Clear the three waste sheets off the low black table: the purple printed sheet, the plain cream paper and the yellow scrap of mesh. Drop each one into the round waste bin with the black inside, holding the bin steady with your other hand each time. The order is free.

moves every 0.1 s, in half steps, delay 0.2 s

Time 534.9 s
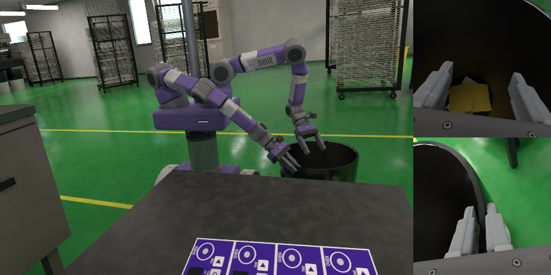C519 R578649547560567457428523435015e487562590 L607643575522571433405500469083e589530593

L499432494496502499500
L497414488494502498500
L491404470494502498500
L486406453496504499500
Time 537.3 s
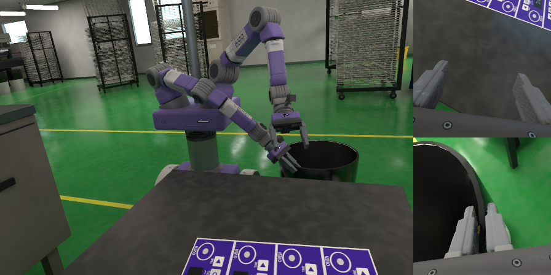C519 R578649547560567457428523435015e487562590 L554597483495559420400499505088e553496565

L412506430494512501500e471530459
L413508433494510501500e465532457
L409510435497512500500e455532457
L407510437497512500500e442528457
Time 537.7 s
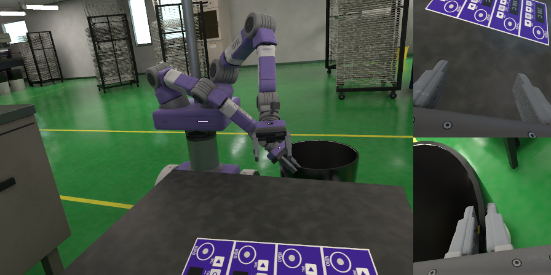C519 R578649547560567457428523435015e487562590 L536598467488557419401499514088e547502555

L406514441497510500500e432532457
L404514444497510500500e430534460
L404518447496510502500e429538464
L403518449496510502500e431542468
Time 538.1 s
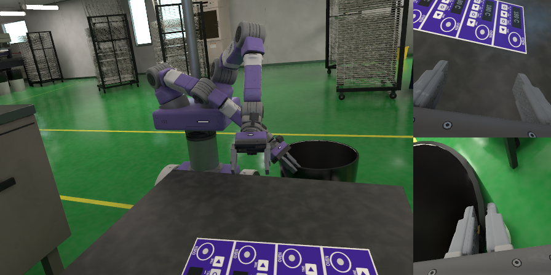C519 R578649547560567457428523435015e487562590 L515600453481555419402499522088e535509545

L400520452497510500500e436548472
L401522455497510500500e435550476
L407522459499510502500e439552480
L413520464499508502500e451554484
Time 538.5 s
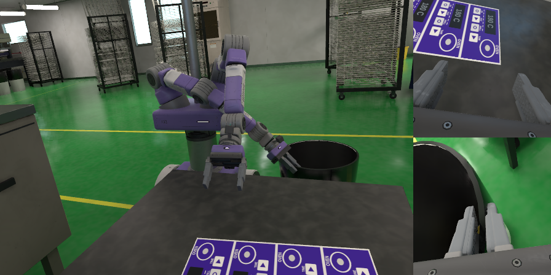C519 R578649547560567457428523435015e487562590 L494604441474553419405499530088e520518538

L433518472497506500500e465548490
L451512481497506500500e471534495
L475506490
hold
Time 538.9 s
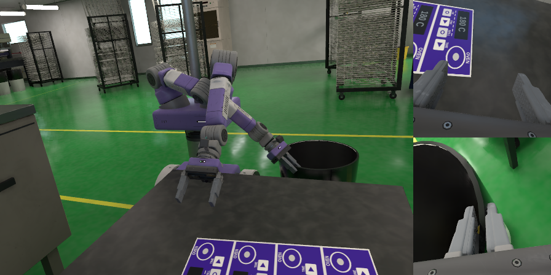C519 R578649547560567457428523435015e487562590 L475609434469552420407499536088e509529535

hold
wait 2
R499506502501498498540
hold
hold
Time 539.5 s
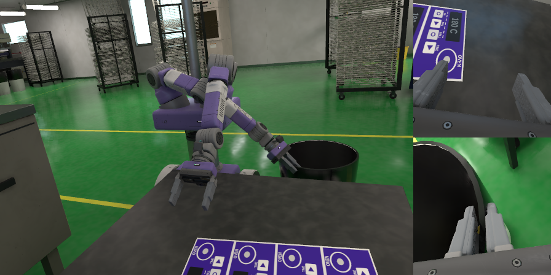C519 R578649547560567457428523435015e487562590 L472610432468551421407499537088e507532535

hold
hold
R500500500500500500500
hold
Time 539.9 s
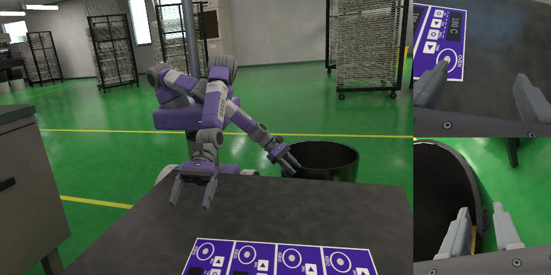C519 R577650548561567457428524435038e487562590 L472610432468551421407499537088e507532535

hold
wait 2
R500498500
R496486502
R491470505
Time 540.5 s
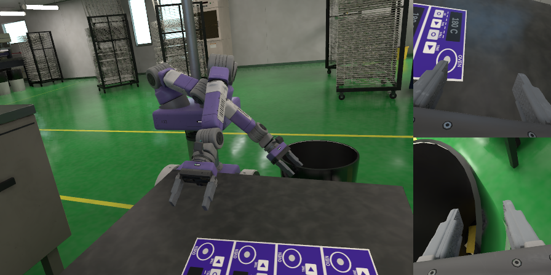C519 R577650548561567457428524435055e487562590 L472610432468551421407499537088e507532535

R485454509
R479444507
R466448491494498498500
R453460476487496497500
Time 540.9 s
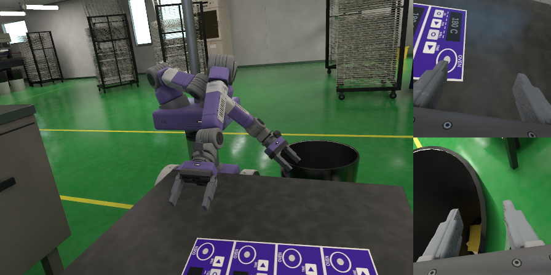C519 R575643549561567457428524435055e484556586 L472610432468551421407499537088e507532535

R444478461485496496500
R442488451482496496500 L498502499
R443496450482498496500 L495512491499498502500
R449498452482498496500 L491526480499498504500
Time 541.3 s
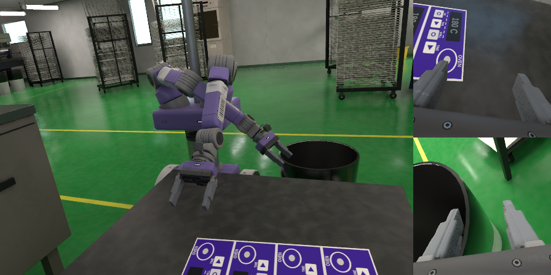C519 R564635543563561453430519431055e473549577 L472610432468551420407499537088e507532535

R459500462487498497500 L487538472498498506500
R470498474491498498500 L485544468497498508500
R484498488 L483546474
R495500496497500500500 L489542478498500503500
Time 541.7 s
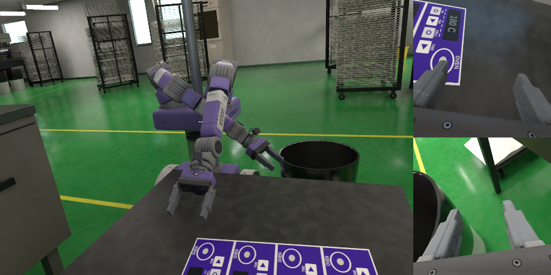C519 R554634534566554447432513428055e461553571 L469616428467549420407496536088e506541534

L496530486498500503500
L502520491
L490514497
L488514498499500502500e494544511
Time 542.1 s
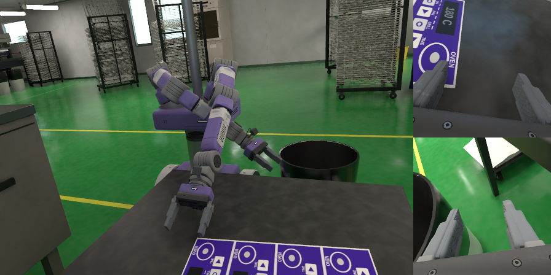C519 R553634533566553446432511428055e459553571 L467624424466547419407494536088e506560535

L502514497e498544512
L515512497500498500500e502526507
Le500510503
hold
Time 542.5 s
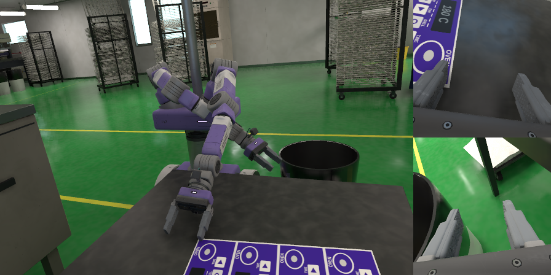C519 R553634533566553446432511428055e459553571 L467625422466546418407494535088e505569537

hold
hold
L484508510503502502500e502484494
L486510514e500464490
